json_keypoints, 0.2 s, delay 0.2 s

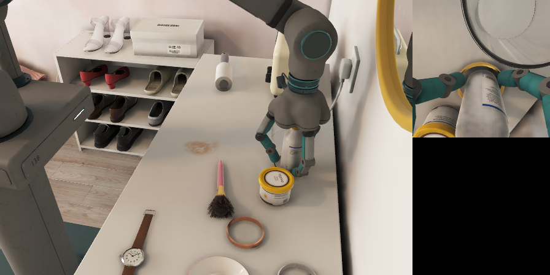R 679 109 31, 0 0 -100, 100 -8 0, 53, tips 0 -35 178, 33 17 178, -32 17 178. Camera 652 -564 568, -20 78 -59, 97 23 -2
{"arm": {"points": [679.4, 109.7, 150.7, 642.7, 112.5, 30.8, 715.4, 106.4, 30.6], "thumb": [0.0, -35.1, 177.6], "index": [32.8, 17.3, 178.3], "middle": [-32.3, 17.3, 178.1]}}

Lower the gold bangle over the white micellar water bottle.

{"arm": {"points": [679.4, 109.7, 149.7, 640.0, 112.8, 29.8, 718.2, 106.2, 29.6], "thumb": [0.0, -46.1, 178.6], "index": [38.8, 22.3, 178.3], "middle": [-39.3, 22.2, 178.1]}}
